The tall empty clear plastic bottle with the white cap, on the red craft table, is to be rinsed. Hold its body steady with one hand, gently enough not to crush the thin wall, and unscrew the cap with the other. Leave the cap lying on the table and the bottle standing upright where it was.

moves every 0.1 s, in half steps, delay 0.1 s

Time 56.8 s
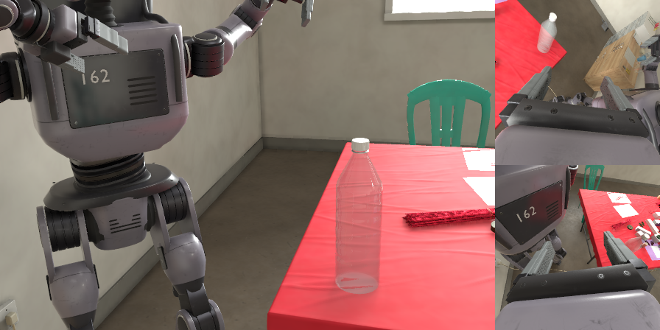C518 R435525490546547575588467466094e355546455 L522514565486562423410460484094e497523656

hold
R510510498502504499500 L503504492501506493500
R524526496504510500500 L507512480503514481464
R543546493507518501500 L512522462507526469500
R557560491509524501500 L517528452509536459500
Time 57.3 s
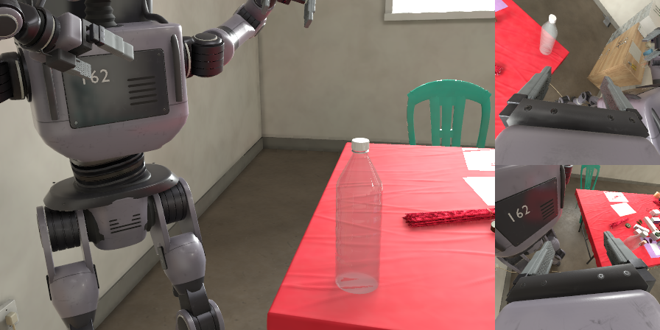C518 R439528490550546573586468461094e355548455 L523515562487565425406469490093e500522655

R566570488510526498500 L520532444510542452500
R573574487510528498500 L522534439510548450500
R573576487513528499500 L522534439510550452500
R574578486513528499500 L522534439513552453500
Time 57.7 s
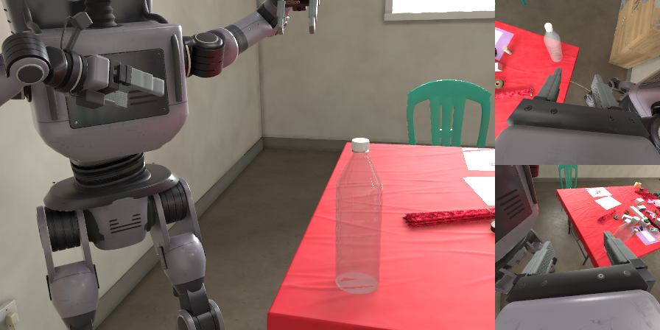C518 R454544487564540565576471442094e356557457 L528523549488575435402503522058e516521645

R564568486511526500500 L521530446511546459500
R549552488506522500500 L516522456507538469500e554514436
R542544491506518500500 L511518465507532475500e538506450
R542544491506516500500 L512518467508532477500e515474468
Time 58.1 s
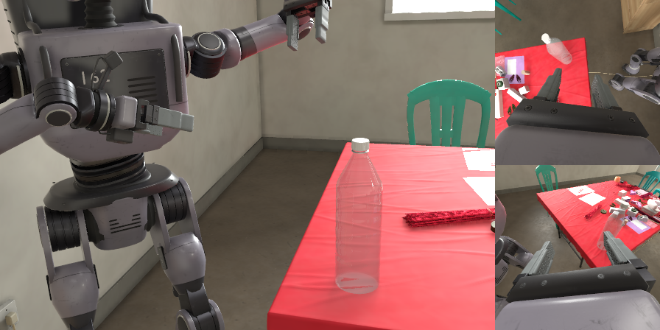C518 R466557485575535556565475428094e358565460 L532529538490583445419525553058e532523630

R548552491506520500500 L514522460509538475500e490432482
R554558488509524501500 L515526453510544472500e485414474
R559564486511526500500 L517530447512550471500
R567574485511528500500 L521532441514556470500
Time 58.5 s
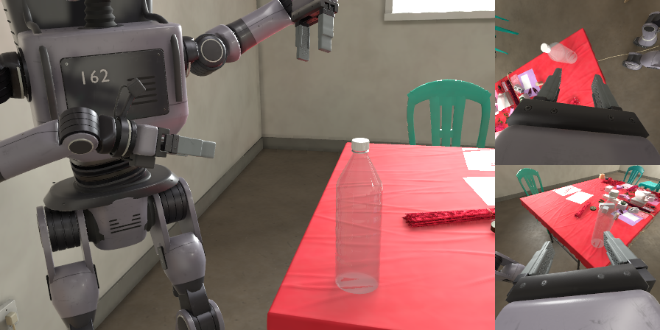C518 R478569483583532546553481417094e362570462 L535534529492588454445535576058e532512623

R570576486513532499500 L522534439514560470500
R570576486513534499500 L521534437514564472500
R566574486513534499500 L521534437515564474500
R561570485513534499500 L522534439516564476500
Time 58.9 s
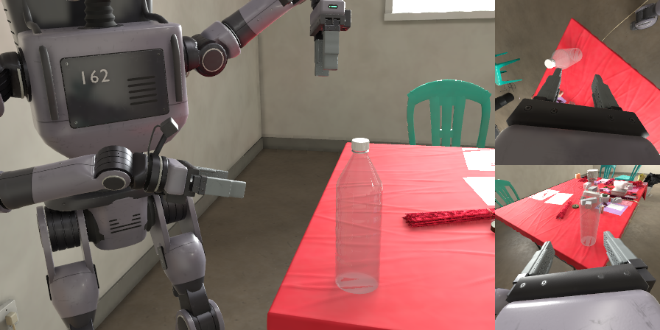C518 R493585480592528528532489406094e370578467 L540542516494594468493532595058e532498607

R554562488513532499500 L522534439515566479500
R544550490513530499500 L522534439516566480500
R536540492511524500500 L524532438516568482500
R528534495507516501500 L522530439518568486500e498518397
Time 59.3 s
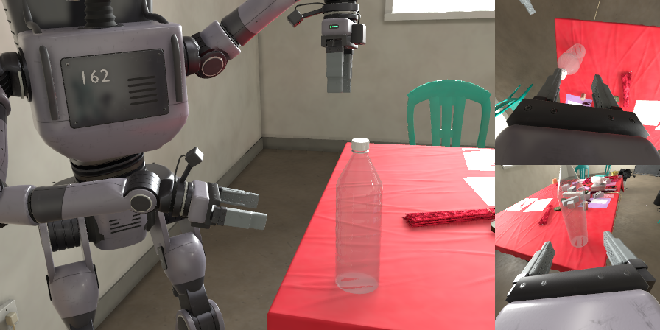C518 R504598478596526509510498401094e378586474 L545549502496598482544518588058e532494586

R518524497 L521530441517564489500e499530405
L521528446516558491500e496536413
L516522456513548495500
L511518465509538496500e491530443
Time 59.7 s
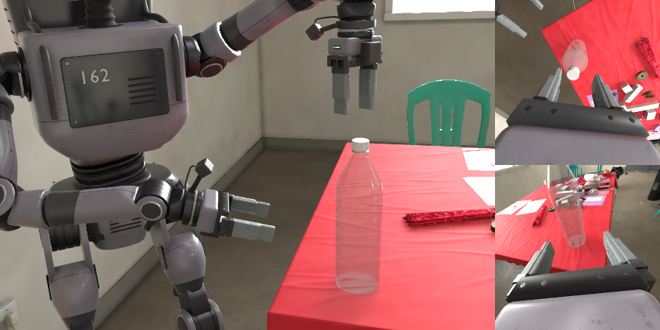C518 R507602477596526505505500400094e382589479 L549556490498600496580504560058e532500564

R500500500 L508510477505526496500e496526465
Re499498498 Le501514487
hold
hold
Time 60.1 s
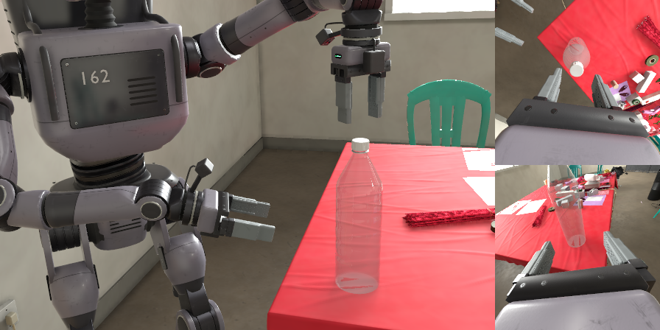C518 R507601477596526505505500400094e382589479 L551557486500600500588500547058e531505556

L500502500
L500506500
L499514498
L501524497501498502500
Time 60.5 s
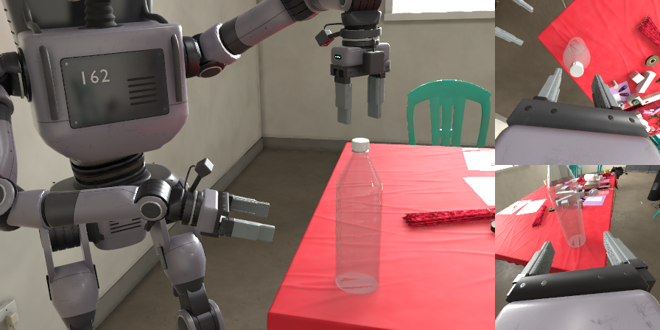C518 R507602477596526505505500400094e382589479 L550558486500600499588500548058e531505556

L500534496501496502500
L498538496500496500488
L499536498
L499530498500498500500
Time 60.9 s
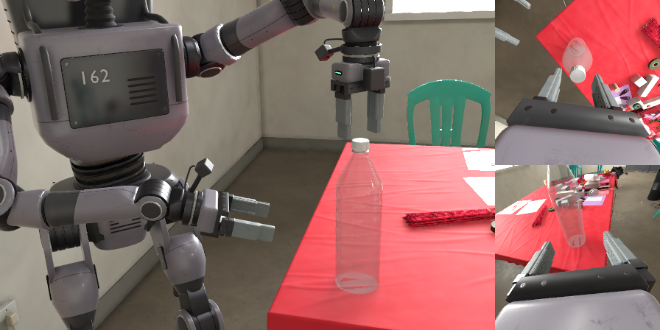C518 R507602477596526505505500400094e382589479 L550566486500600500587500550058e532507555

L499524498
L500516500
hold
hold
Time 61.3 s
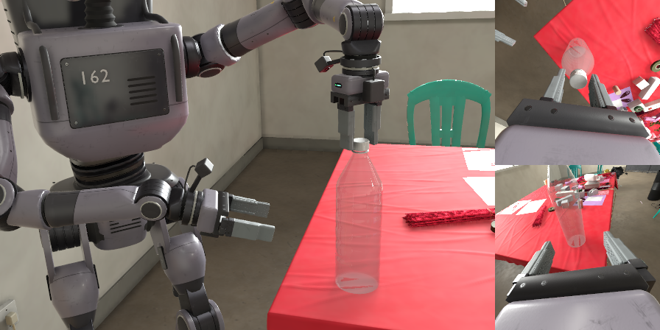C518 R507602477596526505505500400094e382589479 L550570485500600500586500550046e532509555

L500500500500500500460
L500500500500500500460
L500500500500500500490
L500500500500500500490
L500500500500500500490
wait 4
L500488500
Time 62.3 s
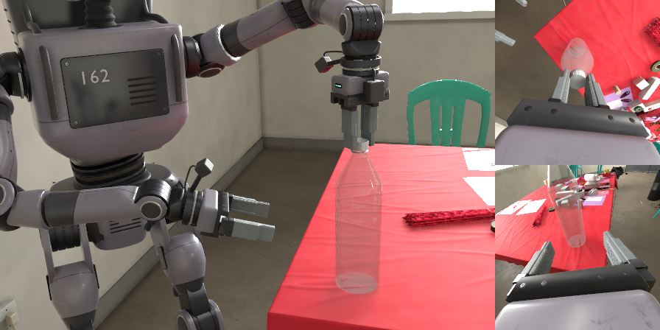C518 R507602477596526505505500400094e382589479 L550570485500600500586500550031e533509555

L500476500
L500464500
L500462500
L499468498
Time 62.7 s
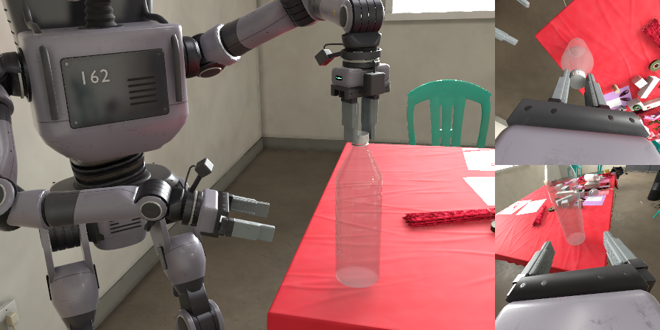C518 R507602477596526505505500400094e382589479 L550566486500600500586500550031e532507555

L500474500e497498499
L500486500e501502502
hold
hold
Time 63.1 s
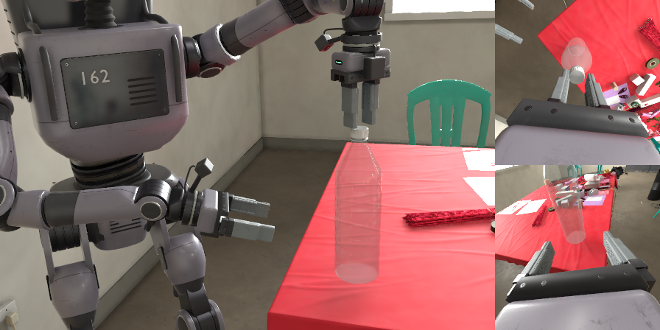C518 R507602477596526505505500400094e382589479 L550560485500600500586500550032e531506555

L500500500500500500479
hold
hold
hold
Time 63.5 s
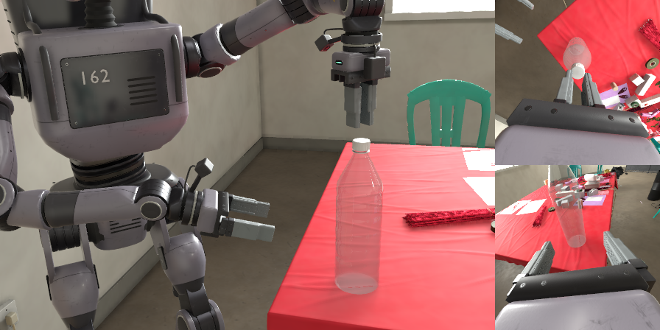C518 R507602477596526505505500400094e382589479 L550560486500600500586500550021e531506555

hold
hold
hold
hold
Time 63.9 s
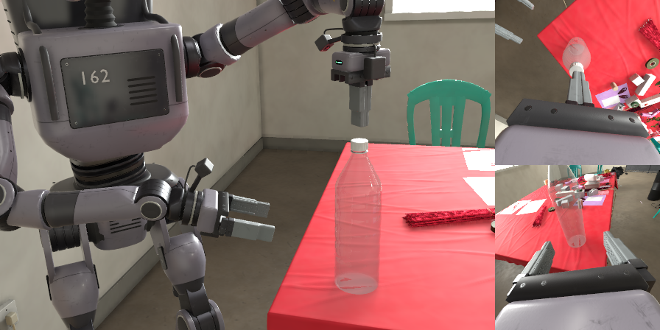C518 R507602477596526505505500400094e382589479 L550560486500600500586500550000e531506555

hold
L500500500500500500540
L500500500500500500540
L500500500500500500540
